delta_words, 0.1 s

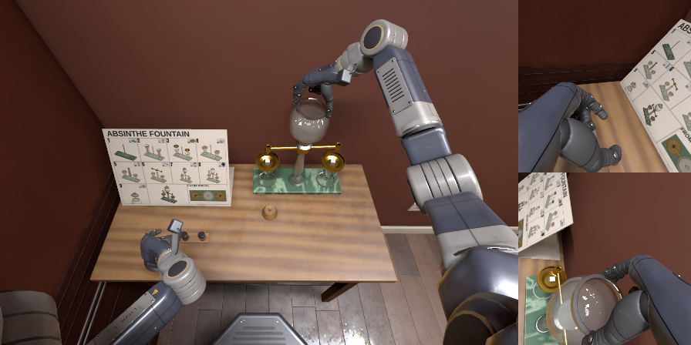R 151 445 553, 1 100 0, -81 0 59, 86, tips 14 -3 125, 24 99 126, 6 97 125, -10 40 65, -21 39 58. L -262 659 265, 1 71 71, 100 0 0, 26, tips 15 -18 124, 15 -75 126, 6 -44 74, -10 -40 66, -22 -39 60. Base. Head 0 54. Camera 834, 0 81 59, 100 0 0

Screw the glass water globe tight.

R near 1 cw 25 close 16t502515501i499496500m500496501r500500497l501501497 L right 0 close 1t500500500i500500500m500500499r500500500l500500500 B500500500 E501500
